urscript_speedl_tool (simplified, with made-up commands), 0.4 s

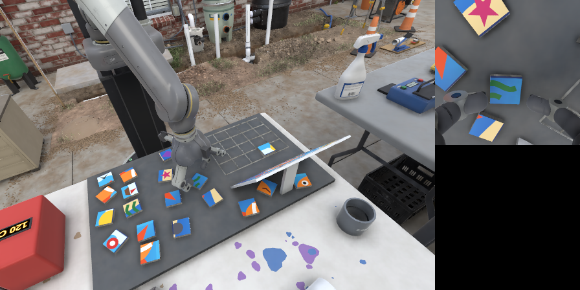R -110 543 441, 2 100 3, 52 -4 85, 49, tips 0 -37 159, 30 117 163, 0 35 162, -30 117 163. Base. Camera 590, -6 69 73, 100 8 0

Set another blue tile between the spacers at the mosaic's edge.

speedl(in_tool([-0.002, -0.001, 0.027, 0.00, 0.00, 0.00]), a=5)
rq_move(172)
set_thumb([0.000, 0.000, 0.000])
set_index([0.000, 0.006, -0.003])
set_middle([0.000, 0.000, 0.000])
set_ring([0.000, 0.006, -0.003])
set_base([0.000, 0.000, 0.000])
